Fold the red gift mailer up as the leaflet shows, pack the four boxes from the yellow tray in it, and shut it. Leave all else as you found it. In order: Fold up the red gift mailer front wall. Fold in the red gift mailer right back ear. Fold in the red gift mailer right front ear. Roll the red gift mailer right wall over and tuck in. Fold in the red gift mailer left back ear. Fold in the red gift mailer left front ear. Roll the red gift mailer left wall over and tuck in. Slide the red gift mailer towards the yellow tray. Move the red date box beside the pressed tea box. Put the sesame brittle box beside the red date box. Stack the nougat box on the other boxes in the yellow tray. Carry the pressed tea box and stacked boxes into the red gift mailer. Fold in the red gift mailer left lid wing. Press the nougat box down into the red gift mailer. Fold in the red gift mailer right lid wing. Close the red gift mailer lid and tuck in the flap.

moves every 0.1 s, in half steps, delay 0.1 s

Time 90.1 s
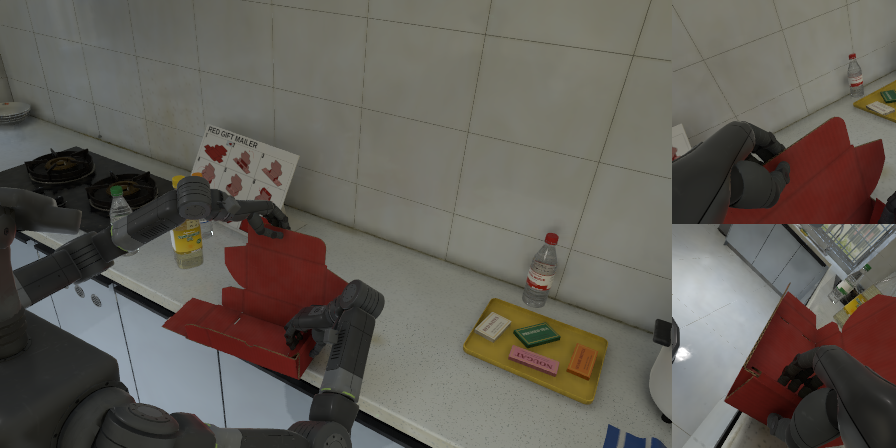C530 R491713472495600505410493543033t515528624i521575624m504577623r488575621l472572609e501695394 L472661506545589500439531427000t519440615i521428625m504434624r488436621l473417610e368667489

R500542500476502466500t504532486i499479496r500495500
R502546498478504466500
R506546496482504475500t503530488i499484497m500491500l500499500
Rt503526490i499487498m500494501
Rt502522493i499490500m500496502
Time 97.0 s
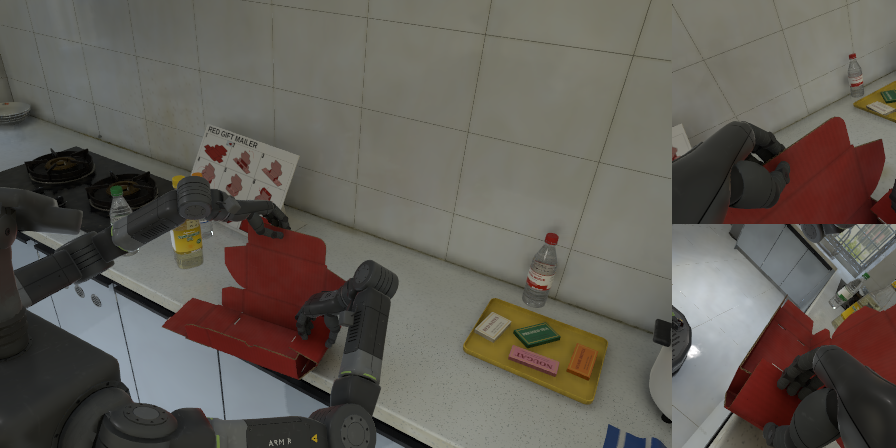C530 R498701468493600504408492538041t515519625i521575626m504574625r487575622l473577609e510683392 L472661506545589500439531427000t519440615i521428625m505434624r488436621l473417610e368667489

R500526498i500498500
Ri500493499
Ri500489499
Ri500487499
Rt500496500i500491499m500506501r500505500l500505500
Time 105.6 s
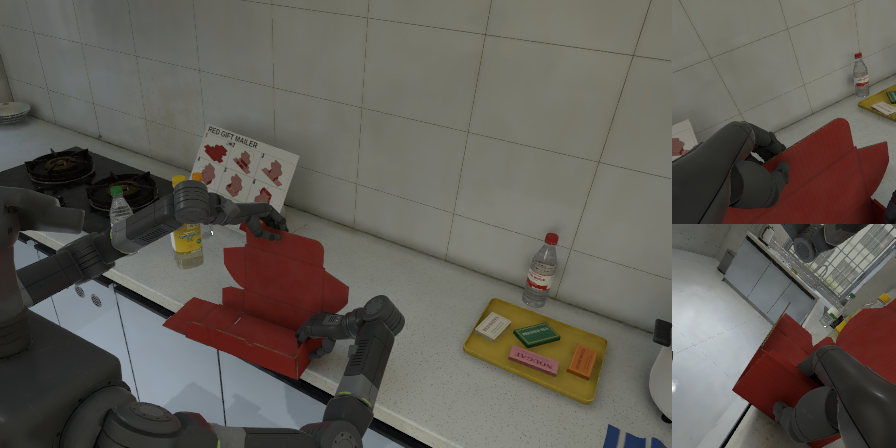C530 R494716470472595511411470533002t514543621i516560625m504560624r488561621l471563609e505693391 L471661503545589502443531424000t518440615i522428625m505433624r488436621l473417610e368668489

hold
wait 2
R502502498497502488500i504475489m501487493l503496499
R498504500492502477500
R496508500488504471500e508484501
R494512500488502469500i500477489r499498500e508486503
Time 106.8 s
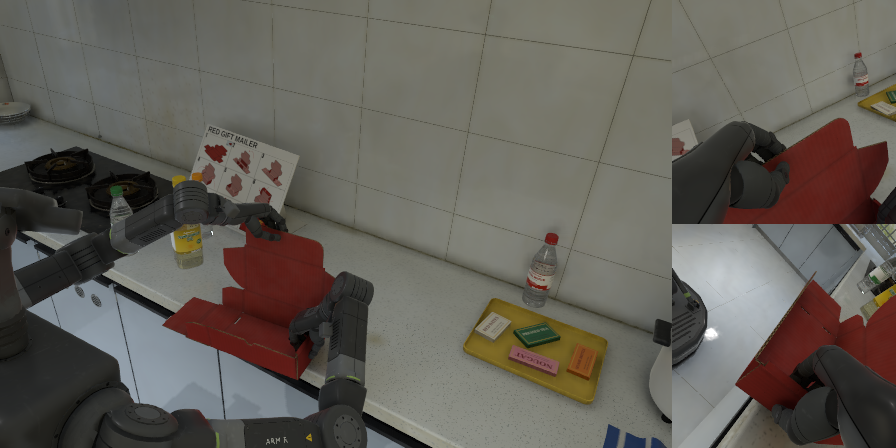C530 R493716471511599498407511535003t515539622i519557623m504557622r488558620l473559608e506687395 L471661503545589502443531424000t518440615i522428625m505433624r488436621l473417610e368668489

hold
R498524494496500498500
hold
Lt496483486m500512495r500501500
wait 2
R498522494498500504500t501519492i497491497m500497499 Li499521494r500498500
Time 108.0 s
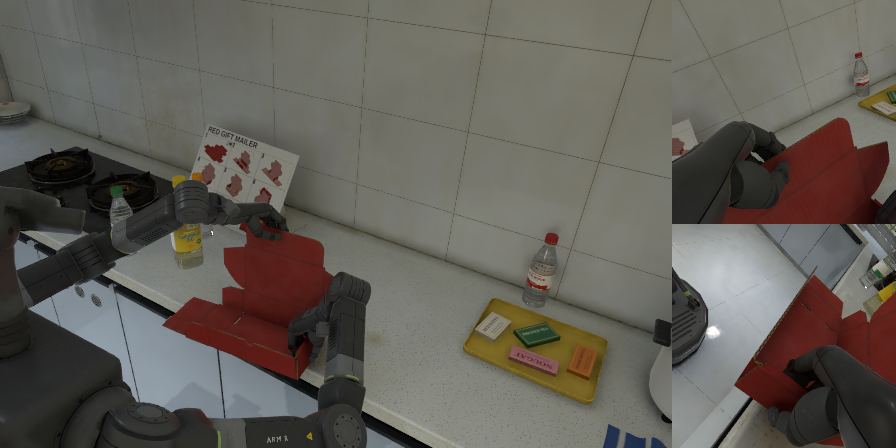C530 R492717471506600498407507537009t518535624i525559624m505559623r488559619l472561608e506688394 L471661503545589502443531424000t518440614i522428625m505433624r488437621l473417610e368668489

R496494500t499490500i500511501m500511501r500510501l500510501 Lm500513495r500499501
R498492500502500502500t498483501i498518501m499518502r500513502l500512501
R498472498502500502500t497485501i497519501m499518502r499511502l500512500 Lr500498501
R500450498t498493501i497514500m499513501r499507501
R502438498502502504500i497502500m500501500
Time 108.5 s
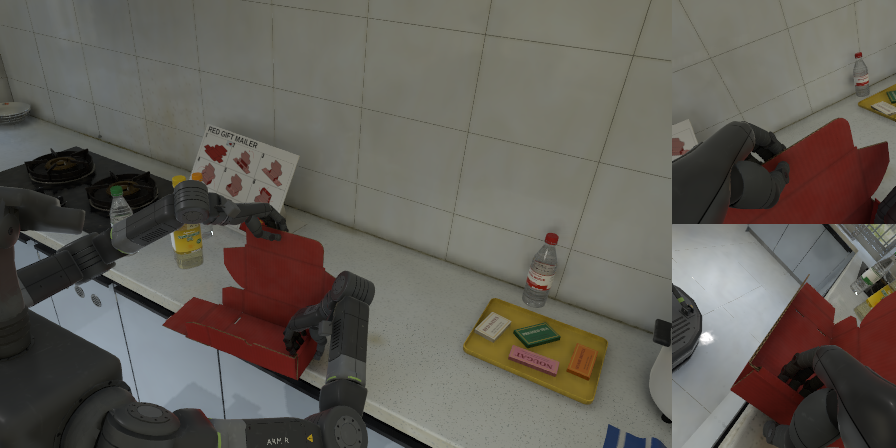C530 R492711471503600500407503538047t515518624i523581625m504580625r487575622l472576609e507687394 L471661503545589502443531424000t518440615i522428625m505433624r487436622l473417610e367668489

R504440496502504506500i498495500m500495500r500501500
R509444487503504510500t500501500i499492500m500493500
R516454479503504510500m500495500r500499500
R521476482m500497500r500499500
R523498490502502502500m500499500
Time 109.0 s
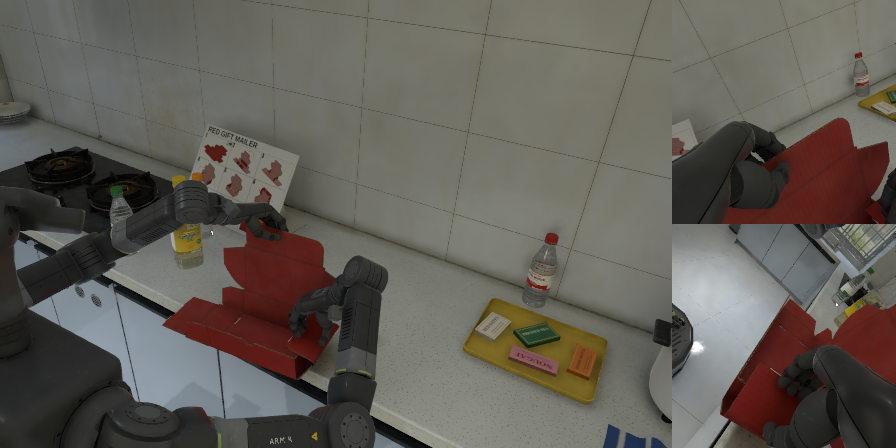C530 R496699468496600502409495540040t515519625i521575625m504574625r487575622l472577609e510683392 L471661503545589502443531424000t518440615i522428625m505433624r487435622l473417610e367668489

R514506497m500501500
hold
Ri500500501
hold
R498498500500500502500t500497500i500503501m500503500r500503500l500503500
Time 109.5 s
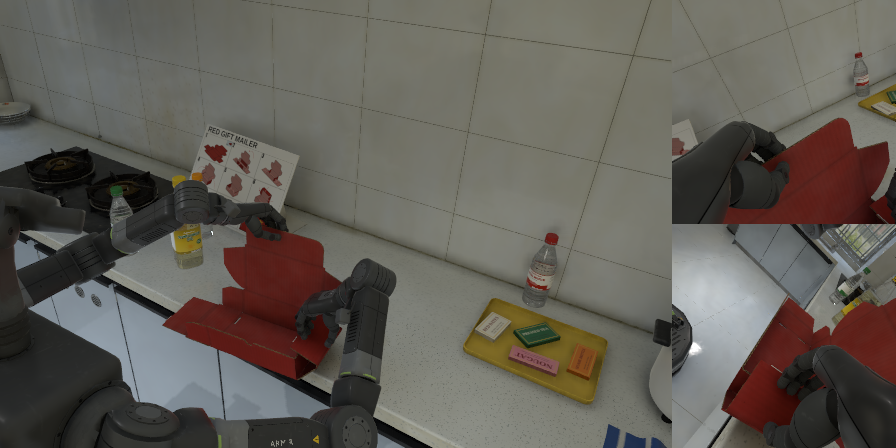C530 R498700467496600503409495541040t515519625i521574626m504575625r487575622l472577609e510683391 L471661503545589502443531424000t518440615i522428625m505433624r487435622l473417610e367668489

R504496498505500512500t500495500i500506500m500505500r500505500l500505500 L496512500
R510494497510500525500 L494512498
R514494495514500533500i500502499 L494514496
R512496495513500535500
R508502497514500533500 L496514498
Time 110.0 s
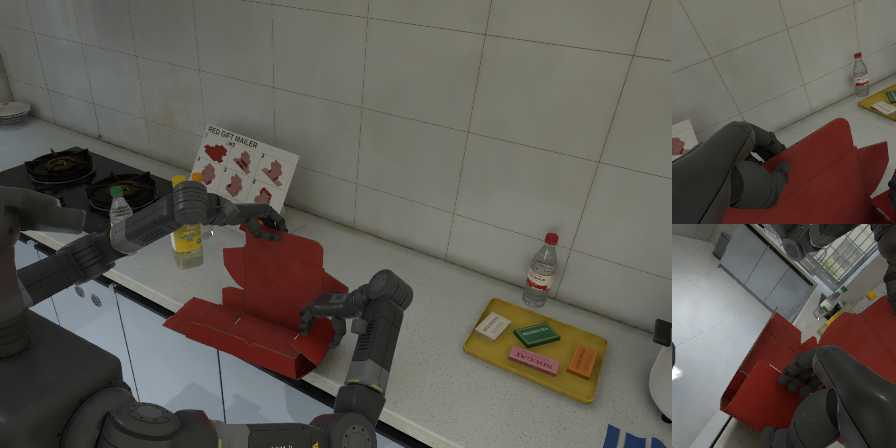C530 R500699467474596511413472540050t515514625i521579625m504579625r487579622l472581609e509686389 L471661502545589502443531424000t518440615i522428625m505433624r487435622l473417610e367668489

R506506496516500531500 L494514498
R506510496516500531500 L494514496
R506514496514500533500
R504518496514498533500 L496514498
R500522498514500531500 L494514498
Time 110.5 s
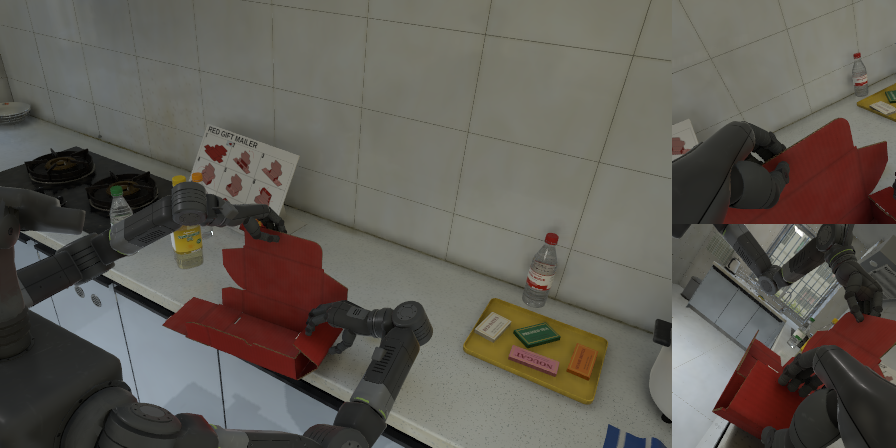C530 R501702466447581523426442533050t515514625i521579625m504579625r487579622l472581609e506692388 L470661501545589502443531424000t518440614i522428625m505433624r487435622l473417610e367668489

R490514503510500521500 L494514498
R477508508505500510500 L494514498t497482487m500512496
R469500514500500500500 L494514498
R465498515498500496500e496504500 L494514498
R467494514496500494500 L496514498
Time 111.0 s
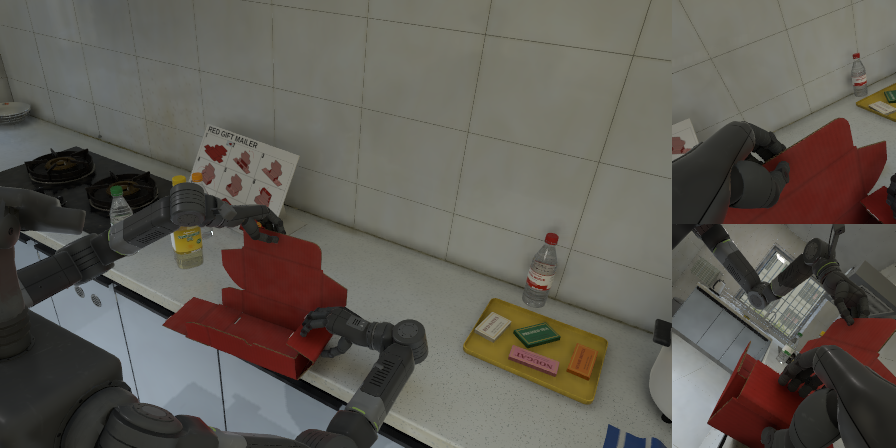C530 R496704469440575527431434531050t515514625i521579625m504580625r487579622l472581609e503696389 L470661500545589502443531424000t519440615i522428625m505433624r487435622l473417610e367668489

R471496512497500492500 L496514498
R471496512495500490500 L496514496
R473498510495500488500t500501500 L494514496
R481496507
R492498503498500496500
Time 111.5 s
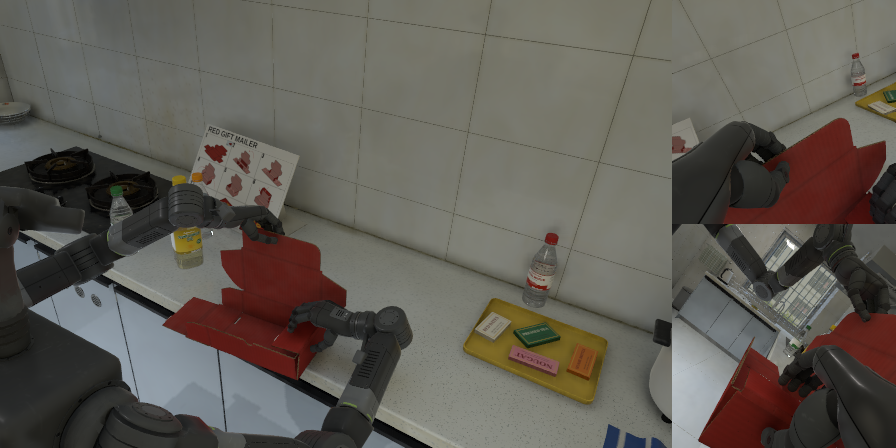C530 R490704471446581524426441533051t515513625i521579625m504580625r487579622l472581609e503696389 L469661499545589502443531424000t519440615i522428625m505433624r487435622l473417610e366668489

R494506502497500492500t500502500 L498514502
R494516502493500483500
R492520501490500479500
R490518503490500477500
R490518503490500475500
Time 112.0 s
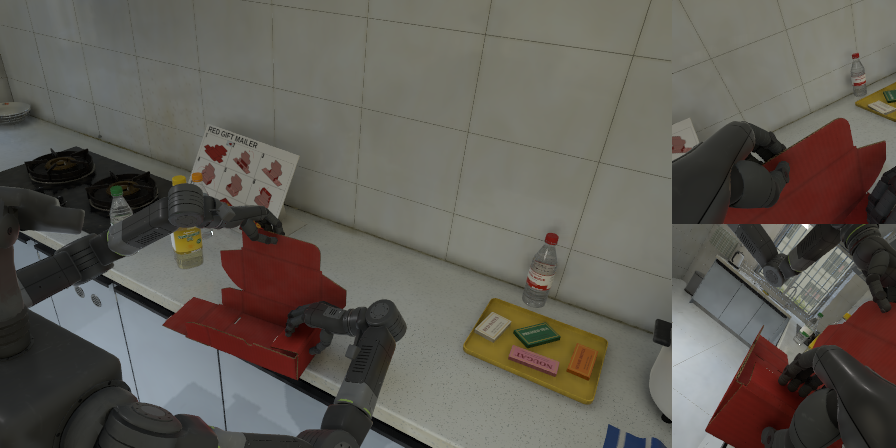C530 R489707472456588519420453536050t515514625i521579625m504580625r487579622l472581609e504695389 L469661499545589502443531424000t519440615i522428625m505433624r487435622l473417610e366668489

R492516503490500475500
R496510502493500485500
Rt500501499
hold
hold
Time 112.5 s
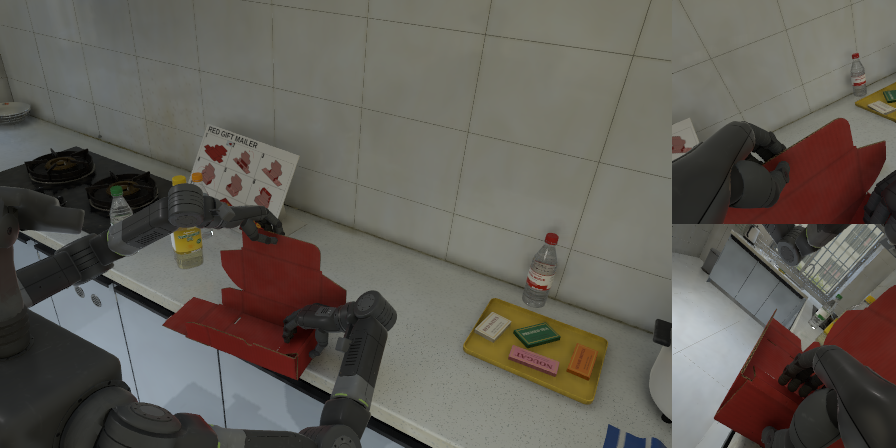C530 R489710472469594513414466538049t515515624i521579625m504580625r487579622l472581609e504694390 L469661499545589502443531424000t519440615i522428625m505433624r487435622l473417610e367668489

R496502500497500492500i500495500m500495500r500495500l500494500
R496506502493500483500t500500501
R498508502493498481500i500495500m500495500r500495500l500494500
R500508500495498484500i500496500m500495500r500495500l500494500
R502506498495498488500t500504500i500499500m500499500r500495500l500497500 Lt498482486m500513495
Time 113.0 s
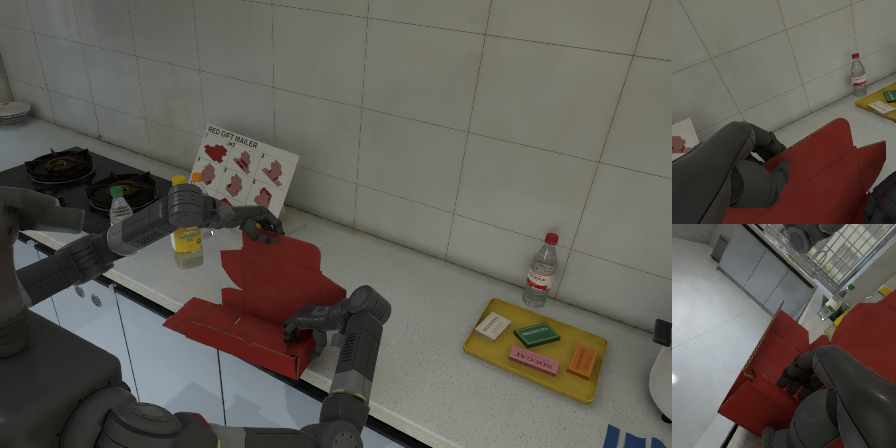C530 R489712472479597509411478539044t515514625i521573625m504573625r487573622l472574609e505692391 L469661499545589502443531424000t519440615i522428625m505433624r487435622l473417610e367668489

R504506498497498490500t501508499i500498500r500497500
R504506498497498492500t500509499i500497500m500498500r500498500l501499500
R504506496t500507499i500496500r500497500l501497500
R504504496498498498500t500505500i500496500m500496500r500496500l500496500
R506504496t500504499i500495499m500496499r500496500l500496500
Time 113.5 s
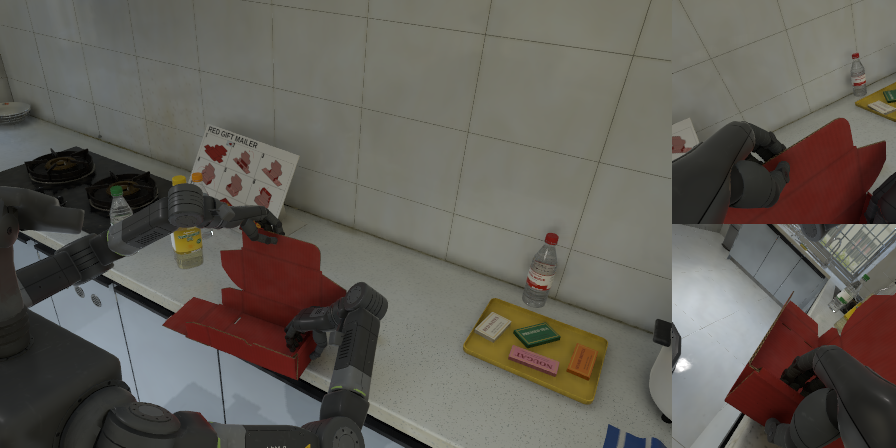C530 R491714471485599506409484538032t515524624i521571625m504572625r487569622l473570609e505691391 L469661499545589502443531424000t519440615i522428625m505433624r487435622l473417610e367668489

R506504496500498500500t500505499i500495499m500496499r500498499l500497500
R506502496502498502500t500506499i500494499m500496499r500498499l500497500
R506500496502498504500t500505499
R506500496502498504500t500505499i500494499m500497500l500498500
Rt500506499i500494499m500496500l500498500
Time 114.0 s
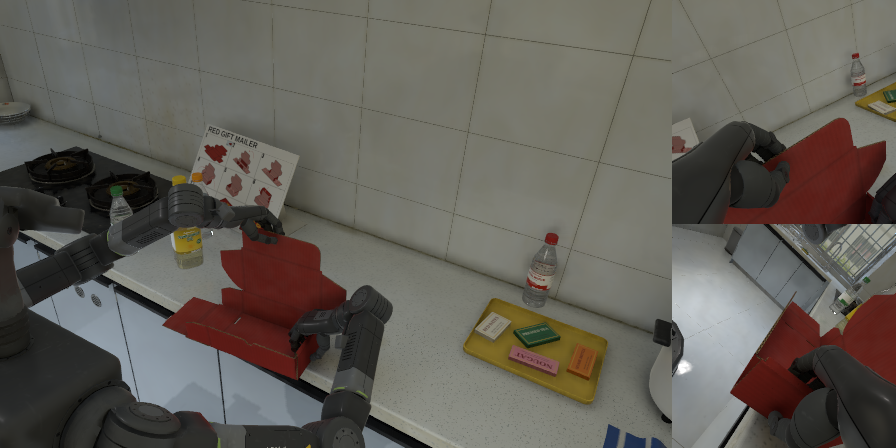C530 R493715471483598507409481536019t516532622i521566625m504566625r487566621l472565609e505691391 L469661499545589502443531424000t519440615i522428625m505433624r487435622l473417610e367668489

Rt501506499i500493499l500498500
Rt501506499i500493499m500496499r500499500l500498500
Rt501507498i500492498m500496499l500497500
Rt500508498i499492498m500495499l500497500
Rt501509498i499492498r500499500l500497500
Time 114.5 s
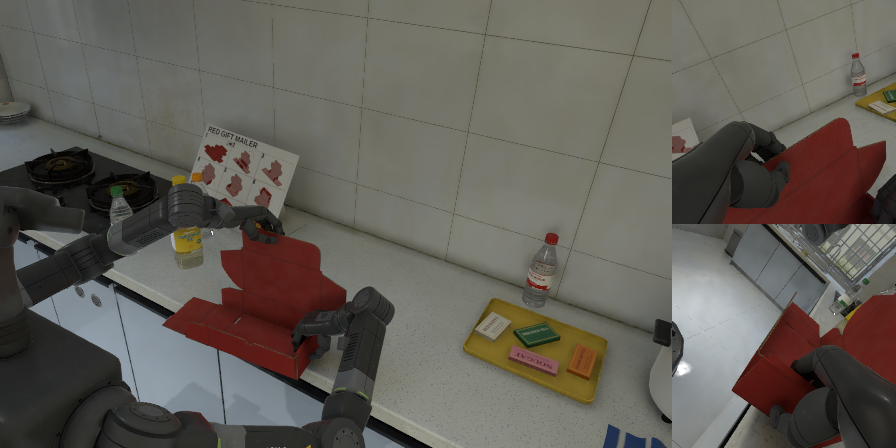C530 R493716470483598507409481536008t516538621i521561624m504561624r487565621l472561609e505691391 L469661499545589502443531424000t519440615i522428625m505433624r487435622l473417610e367668489

R498496500t501510497i499492498m500496499
R498496500t501511496i500491497m500496499r500499500l501497500
Rt501513495i500490497m500495499r500499500
Rt501513495r500498500l501499500
Rt501514495l500499500
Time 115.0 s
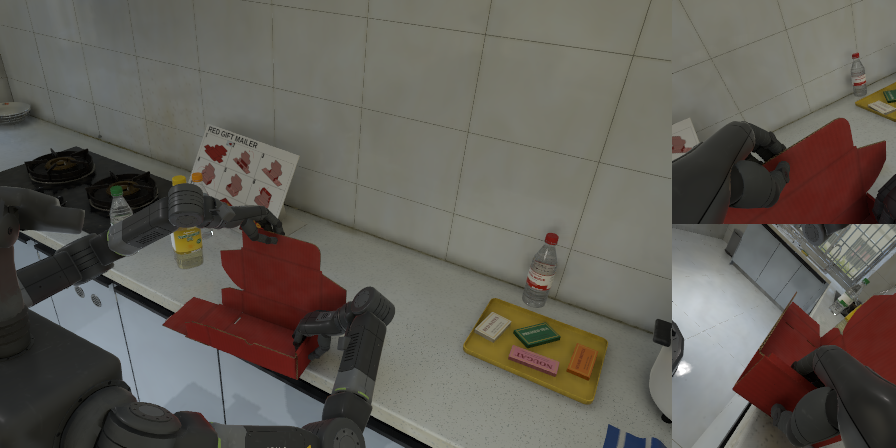C530 R493716470483598507408481536004t516539622i521558625m504558625r487562621l472559609e506691391 L469661499545589502443531424000t519440615i522428625m505433624r487435622l473417610e367668489

Ri499490497m500495499
R498496500r500498500
Rt502515494i500489496l500498499
Rt502516494i500488496m501494498
hold
Rr500499500l501499500
hold
R498498500498500496500
R496502500495500486500
R496504502494500479500r500499500
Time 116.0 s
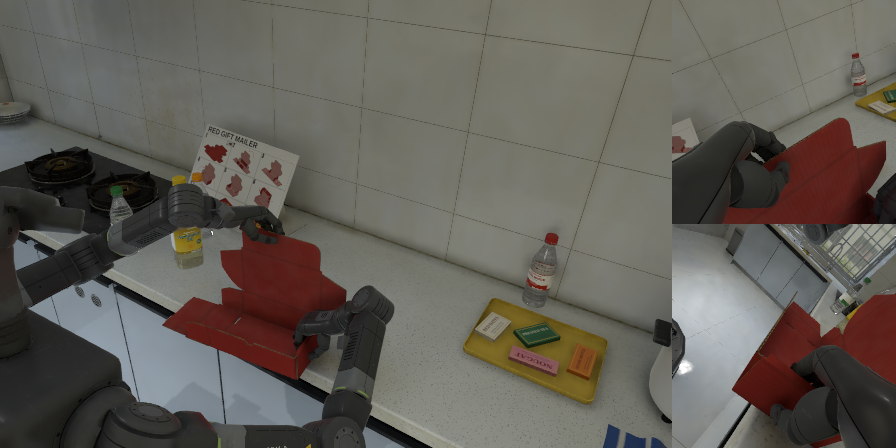C530 R493715470485599506408484536004t516539622i521558625m505558625r487560621l472559609e506691391 L469661499545589502443531424000t519440615i522428625m505433624r487435622l473417610e366668489

R496508502492502477500
R496512502492502477500
R496516502490500477500
R496518502490500477500r500499500l500499500
R496522500490500477500
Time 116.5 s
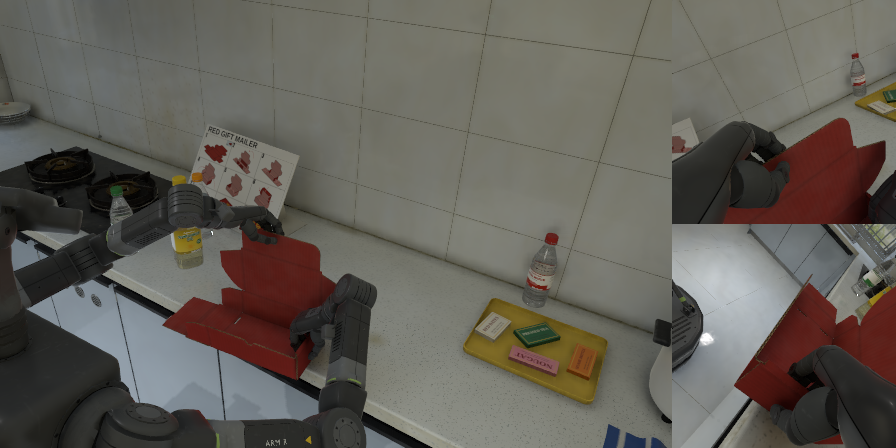C530 R493716471505600499407505536004t516539623i521557625m505557625r487559621l473558609e506689393 L469661499545589502443531424000t519440615i522428625m505433624r487435622l473417610e367668489

R498522500491500481500
hold
Rm500495498r500499500l500499500
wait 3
Rr500499500l500499500 Lt499482485i498520494
hold
hold
R502518498500502504500t500509497i499495498m500497499
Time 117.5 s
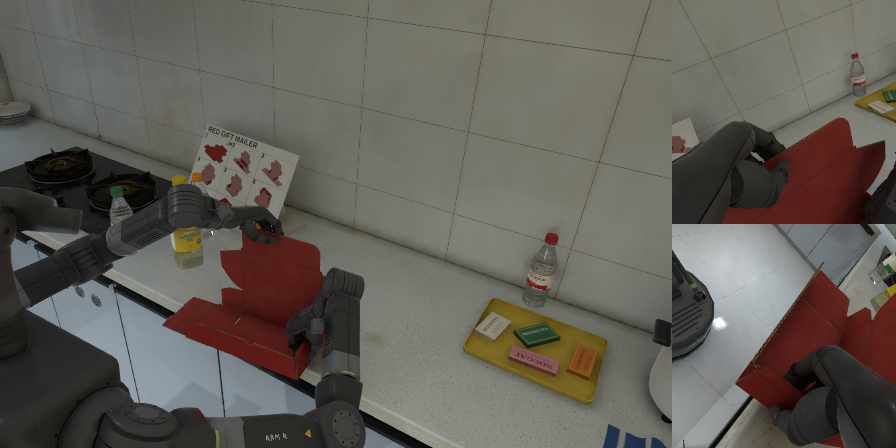C530 R493716471514599496408515536004t516538623i521557625m505556624r487557621l473555609e506687395 L469661499545589502442531424000t519440615i521428625m505433624r487435622l473417610e367668489

R500514498501502508500t500501500i500499500m500499500r500501500l500501500
R500510500501502510500t500499500i500501500m500501500l500502500
R500504500501502510500t500499500i500502500m500502500r500502500l500503500
R498496500503502510500t500499500i500502500m500503500r500503500l500503500
R496492500503502508500t500498500i500503500m500503500r500504500l500503500
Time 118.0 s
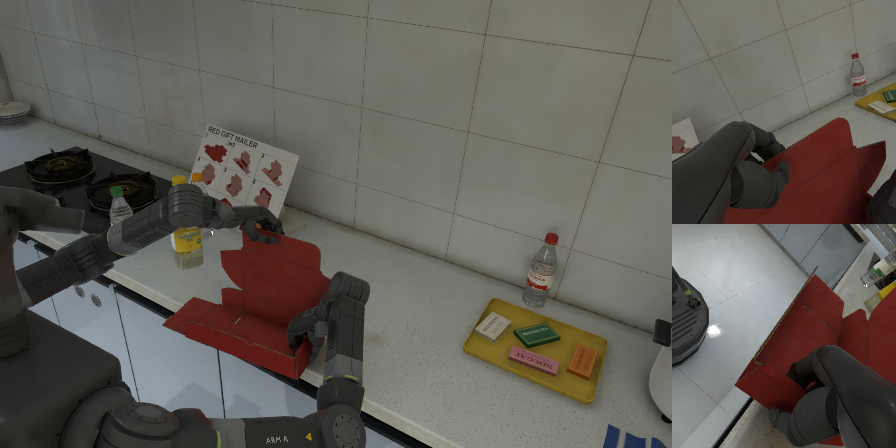C530 R492717471507600497408507538009t516535623i521559625m505558624r487558621l473558609e506689394 L469661499545589502442531424000t519439614i521428625m505433624r487435622l473417610e367668489

R496492500504500506500t499490500i500510500m500510500r500510500l499511500
R498490500t499482500i500517500m500514500r500514500l500517500
R500470498502502504500t499483500i500519499m500517499r500514501l500515500
R500446498503502508500t500491500m499516499l500511500
R502434496507502517500i500502500m499510499r500504500
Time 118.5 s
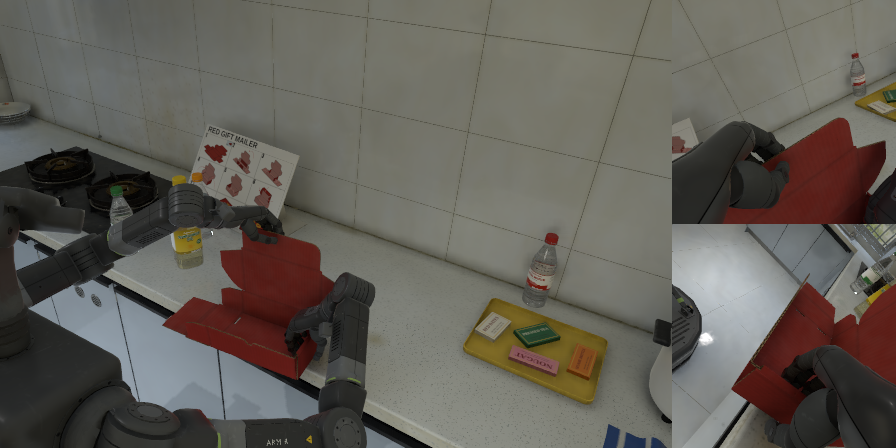C530 R492712471501600500408501539046t515517624i521579625m504578624r487575622l473576609e507687393 L469661499545589502442531424000t519440614i521428625m505433624r487435622l473417610e367668489

R506434496510504523500t500500501i500496501m499503501
R509446493512504529500m500495501r500501500
R509458491514502533500i500497500m500493501r500501500
R509470491513500535500t500509499i500497500m501500500e505508482
R509474491515500535500t501519497i500492499m500499500e503510482
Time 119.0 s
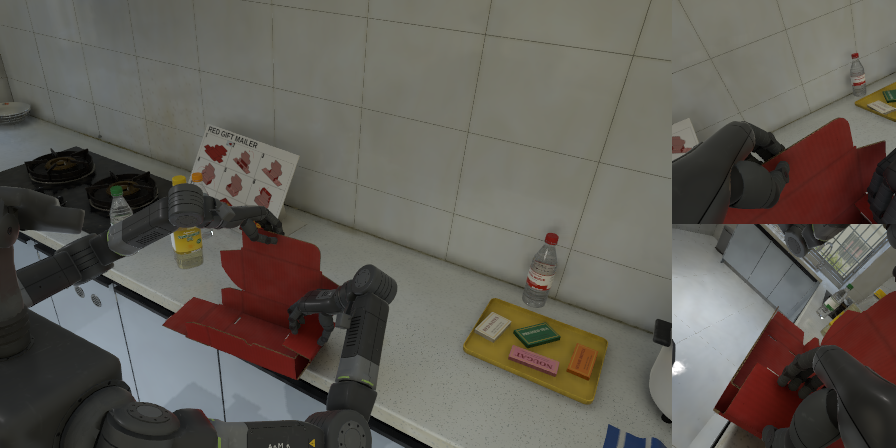C530 R494698470477597511412475539046t515516625i521577625m504579625r487578622l472579609e508687391 L469661499545589502442531424000t519440614i521428625m505433624r487435622l473417610e367668489

R511482489516502533500t500499500i500501500m500498500e497518484
R509486491514502531500i500503500
R504492494508500521500
hold
hold
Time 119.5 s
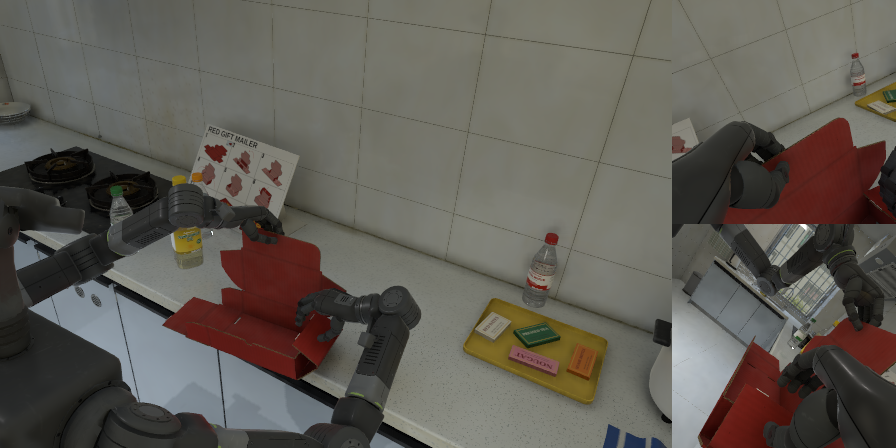C530 R495694468455587521421450536043t515518624i521577625m504577625r487578621l472579609e507690388 L469661499545589502442531424000t518440614i521428625m505433624r487435622l473417610e366668489

hold
hold
hold
R496500500
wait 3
Rt500499500i500501500m500499500
Rt500493501i499509502m500490497r500494498l500499500
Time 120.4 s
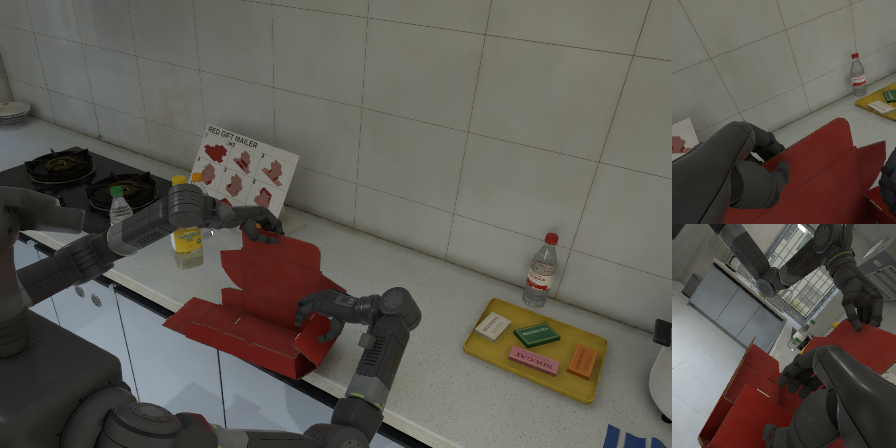C530 R495694468454586521421450536045t515517624i521577625m504577625r487578621l472579609e507691388 L469661499545589502442531424000t519440614i521428625m505433624r487435622l473417610e366668489

Rt500483501i497519501m501473478r501478488l503484497
Rt500476499i495523499m502471463r502466468l506464482
Rt500478498i495519497m502480459r502472455l506462460
Rm501494476r502486463l503479457
Rm500497490l501495473
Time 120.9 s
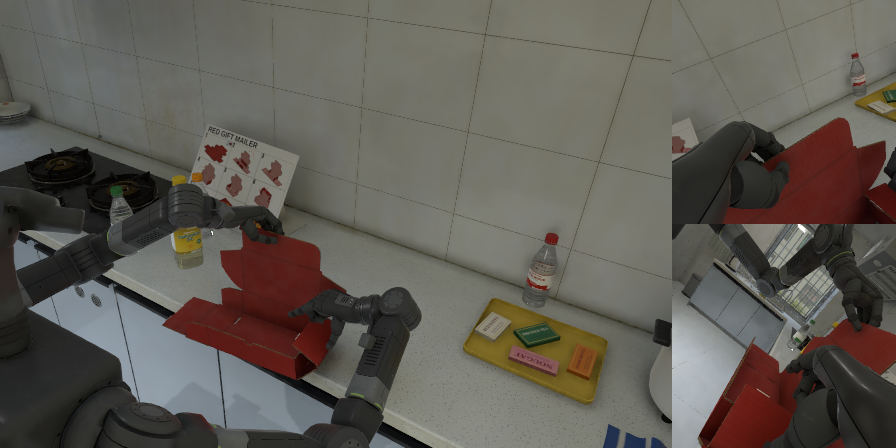C530 R495694468454586521421450536070t515489623i515604624m506544580r490540576l479538571e507691388 L469661499545589502442531424000t519440614i521428625m505433624r487435622l473417610e366668489

Rm500499494l499502491
Rr500500498l500501497
Rr500500496l500501497
hold
Rr500500498
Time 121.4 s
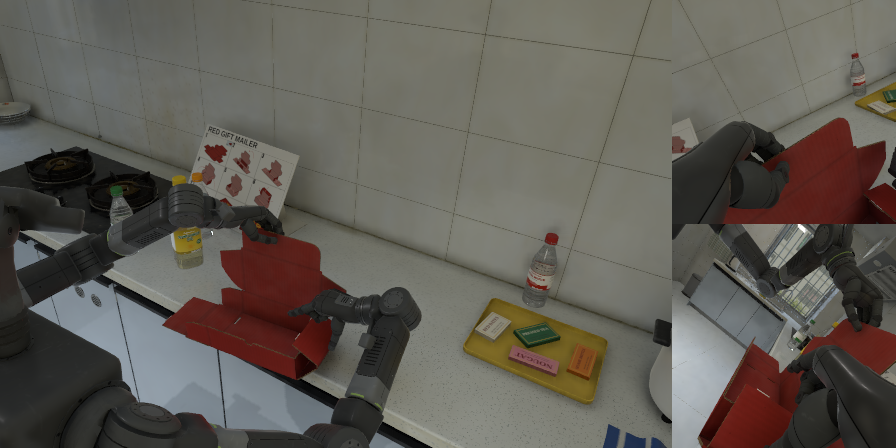C530 R495694468454586521421450536070t515488623i515604624m506543574r490540567l478539560e507691388 L469661499545589502442531424000t519440614i521428625m505433624r487435622l473417610e366668489

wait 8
Lt498482486i500520495
Rt500506502i500498501
R504506498503500508500t500512501i500493501
R514516495508500521500t500515501i500488501
R518524495512500527500t500511500i500487500
R516524497512500527500t500510500i500489500
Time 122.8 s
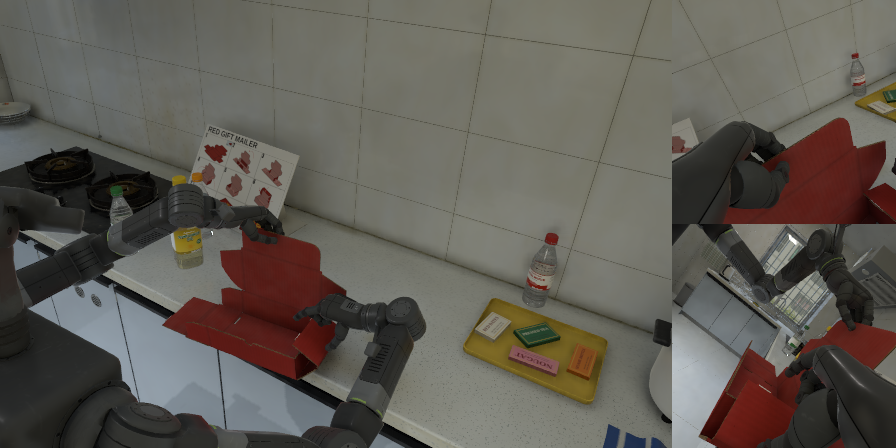C530 R498697467444579525428439533049t515503625i515591625m506543574r490540567l478539560e506693387 L469661499545589502443531424000t519440614i521428625m505433624r487435622l473417610e366668489

R508522501510500521500t500503500i500498500
R500522502507500515500t500508500i500494501m500500499r500501498l500500499
R485522509t499507500m500500498l500500498
R471520514498498502500i500495500m500500498r500500497
R469510516498498498500m500500498r500500498 Lt500482486i499518495m500515494
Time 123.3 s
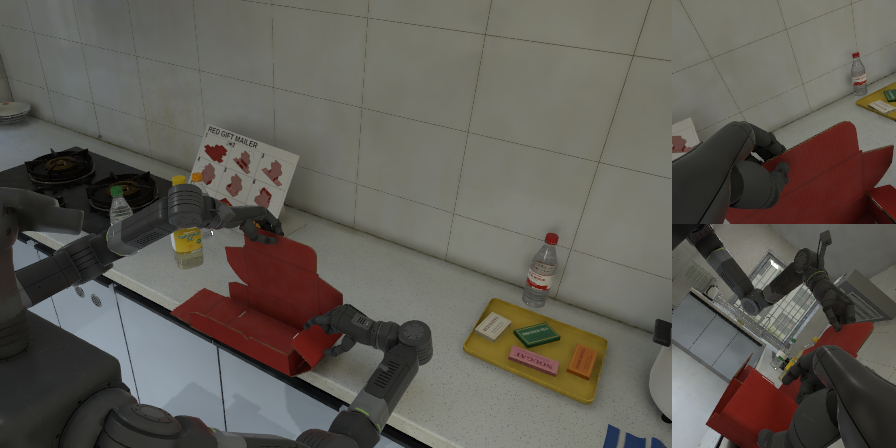C530 R498700468436572529435430530036t519512624i515582626m506543573r490541564l478539558e504696388 L469661500545589502443531424000t517440614i521429625m505431624r487433622l473417610e366668489

R469510514498498496500l501500499 Lt500482486r500505498
R471512514500500496500
R471514514500500498500t495502500m500500499 Li500516496r501508497
R471516514500498498500r500500499l500500499
R469520516498498498500
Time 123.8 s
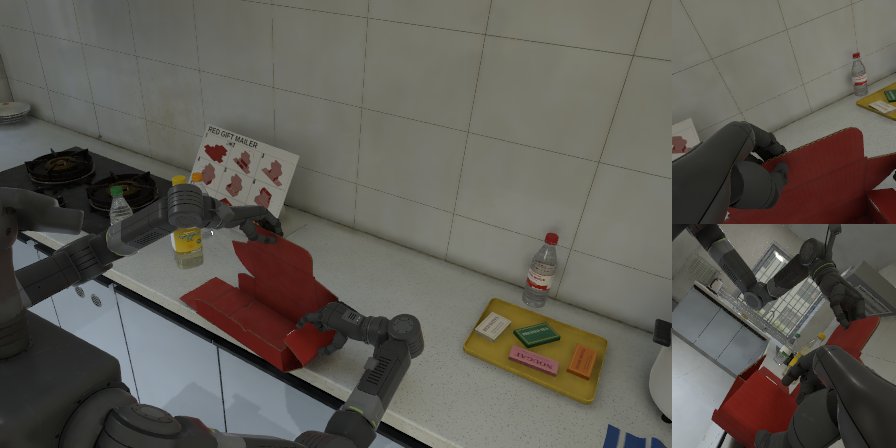C530 R495700469440575528432434532040t520507624i515582626m506543571r490540563l479540557e503696388 L469661499545589503443531424000t517440614i522430625m505431624r487432622l472417610e366669489

R467522518498498498500m500500499
R469520516500498500500
R473518514502498502500
Rr500501499
hold
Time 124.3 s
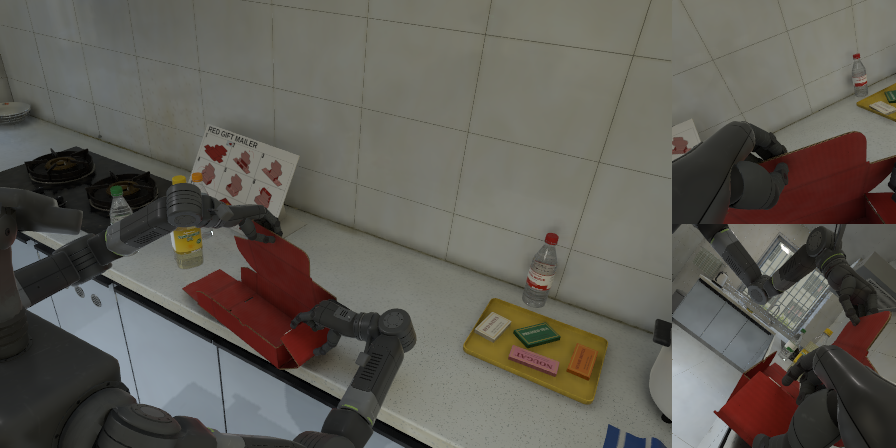C530 R492702470443578526429438533045t521503624i515582626m506543570r490541562l479540556e503697389 L469660500546589503443532425000t516440615i522431625m505431624r487430622l472417610e366668489

R483516511
hold
Rr500500501 Lt502481486i499514497m500517493r501508498
R483516511500498500500m500500499r499500500l500500499
R481522513497498492500r500500499
